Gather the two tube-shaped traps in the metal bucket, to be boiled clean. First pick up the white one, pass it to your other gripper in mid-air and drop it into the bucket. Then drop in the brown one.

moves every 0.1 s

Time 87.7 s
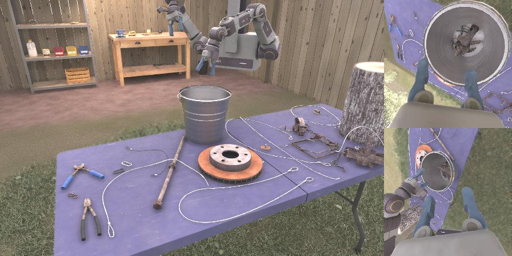C525 R479534610513588454422538550053e476507688 L515576569470593477583537542071e580510619

hold
hold
hold
hold
hold
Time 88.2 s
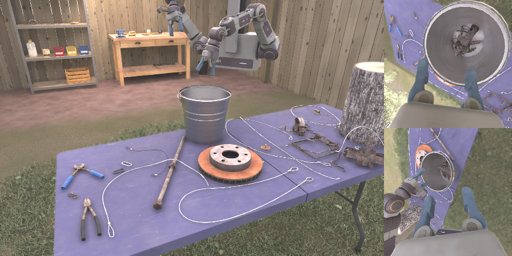C525 R479534610513588454422538550053e476507688 L515576569470593477583537542071e580510619

done
